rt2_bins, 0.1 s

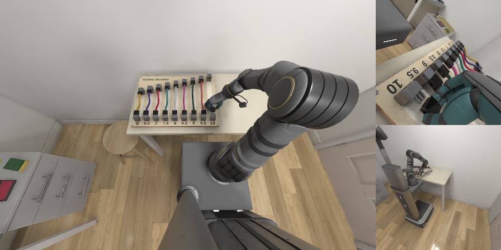R 346 29 852, 0 0 -100, -5 100 0, 21, tips 13 22 104, 17 55 105, 3 55 105. Base. Head 0 66. Camera -1 158 1415, 41 0 -91, 0 -100 0

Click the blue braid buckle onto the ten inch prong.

0 128 128 128 128 128 128 237 128 128 128 128 128 128 128 128 128 128 128 128 128 128
